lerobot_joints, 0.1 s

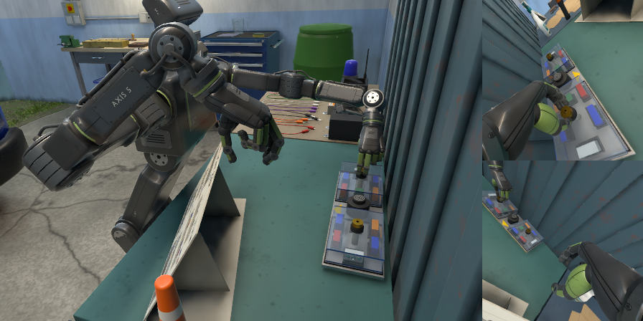R joints 131 83 -91 101 100 -91 6, 404 -419 383, 0 0 -100, 97 26 0, 46, tips 15 16 124, 24 77 126, 6 77 125, -10 40 66, -21 39 59. L joints 80 14 -77 34 111 -76 -75, 622 92 97, 0 0 -100, -1 100 0, 23, tips 15 -27 125, 24 -65 126, 6 -64 125, -10 -42 57, -22 -41 52. Torso joints 465. Base. Camera 569 -921 660, -30 83 -48, 95 31 -5
{"right_j1.pos": 130.8, "right_j2.pos": 83.0, "right_j3.pos": -90.8, "right_j4.pos": 101.4, "right_j5.pos": 99.7, "right_j6.pos": -90.7, "right_j7.pos": 6.4, "right_grip.pos": 48, "right_thumb_x.pos": 15.0, "right_thumb_y.pos": 16.4, "right_thumb_z.pos": 124.3, "right_index_x.pos": 23.5, "right_index_y.pos": 77.2, "right_index_z.pos": 125.6, "right_middle_x.pos": 5.9, "right_middle_y.pos": 77.3, "right_middle_z.pos": 125.2, "right_ring_x.pos": -10.0, "right_ring_y.pos": 40.0, "right_ring_z.pos": 66.1, "right_little_x.pos": -21.0, "right_little_y.pos": 39.0, "right_little_z.pos": 59.4, "left_j1.pos": 80.0, "left_j2.pos": 13.9, "left_j3.pos": -76.8, "left_j4.pos": 33.8, "left_j5.pos": 111.4, "left_j6.pos": -76.2, "left_j7.pos": -75.3, "left_grip.pos": 24, "left_thumb_x.pos": 15.0, "left_thumb_y.pos": -26.8, "left_thumb_z.pos": 124.6, "left_index_x.pos": 24.0, "left_index_y.pos": -65.2, "left_index_z.pos": 125.8, "left_middle_x.pos": 6.1, "left_middle_y.pos": -64.4, "left_middle_z.pos": 125.3, "left_ring_x.pos": -9.6, "left_ring_y.pos": -42.2, "left_ring_z.pos": 56.7, "left_little_x.pos": -21.9, "left_little_y.pos": -41.5, "left_little_z.pos": 51.5, "t1.pos": 465.2, "forward.pos": 0.0, "left.pos": 0.0, "turn_left.pos": 0.0}

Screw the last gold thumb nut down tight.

{"right_j1.pos": 130.8, "right_j2.pos": 83.0, "right_j3.pos": -90.8, "right_j4.pos": 101.5, "right_j5.pos": 99.7, "right_j6.pos": -90.7, "right_j7.pos": 6.6, "right_grip.pos": 48, "right_thumb_x.pos": 15.1, "right_thumb_y.pos": 15.6, "right_thumb_z.pos": 124.3, "right_index_x.pos": 23.6, "right_index_y.pos": 77.3, "right_index_z.pos": 125.6, "right_middle_x.pos": 5.9, "right_middle_y.pos": 77.2, "right_middle_z.pos": 125.1, "right_ring_x.pos": -10.1, "right_ring_y.pos": 40.3, "right_ring_z.pos": 65.8, "right_little_x.pos": -20.7, "right_little_y.pos": 39.0, "right_little_z.pos": 59.6, "left_j1.pos": 79.1, "left_j2.pos": 21.6, "left_j3.pos": -79.3, "left_j4.pos": 49.9, "left_j5.pos": 107.8, "left_j6.pos": -64.9, "left_j7.pos": -55.7, "left_grip.pos": 33, "left_thumb_x.pos": 14.9, "left_thumb_y.pos": -21.7, "left_thumb_z.pos": 124.6, "left_index_x.pos": 24.0, "left_index_y.pos": -70.2, "left_index_z.pos": 125.7, "left_middle_x.pos": 6.1, "left_middle_y.pos": -69.5, "left_middle_z.pos": 125.3, "left_ring_x.pos": -9.6, "left_ring_y.pos": -42.2, "left_ring_z.pos": 57.7, "left_little_x.pos": -21.4, "left_little_y.pos": -40.8, "left_little_z.pos": 52.0, "t1.pos": 465.4, "forward.pos": 0.0, "left.pos": 0.1, "turn_left.pos": 0.0}
